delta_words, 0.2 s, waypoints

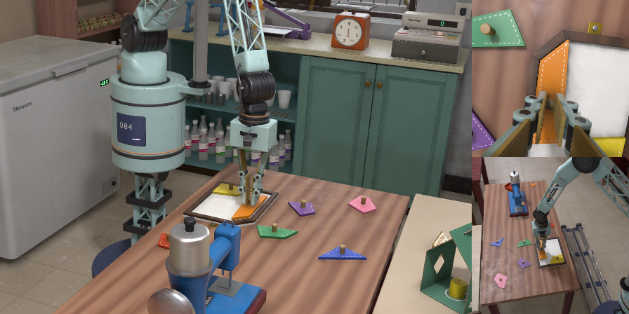R 75 801 1747, 0 100 0, -92 0 38, 13. Camera 851, 1 36 93, 100 -4 0

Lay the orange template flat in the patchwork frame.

R right 1 down 6 tipaway 0 close 13
